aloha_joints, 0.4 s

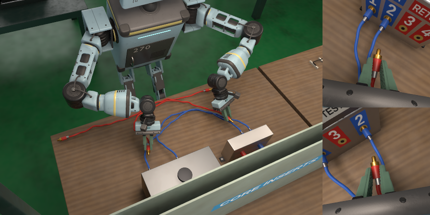R joints 98 38 -89 106 -138 86 90, 575 -203 911, 54 -20 -82, -33 -94 1, 16. L joints 115 41 -110 108 -130 73 98, 570 232 909, 52 19 -83, 34 -94 0, 16. Torso joints 444. Base. Camera 1114 -409 2015, -53 26 -81, 40 92 3
[2.000, 0.719, -1.923, 1.885, -2.264, 1.277, 1.715, 0.15, 1.708, 0.669, -1.550, 1.855, -2.414, 1.498, 1.571, 0.14, 0.444, 0.000, 0.000, 0.000]

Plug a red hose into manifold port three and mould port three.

[1.969, 0.685, -1.930, 1.705, -2.233, 1.012, 1.384, 0.00, 1.706, 0.590, -1.565, 1.664, -2.380, 1.240, 1.267, 0.00, 0.445, 0.000, 0.000, 0.000]
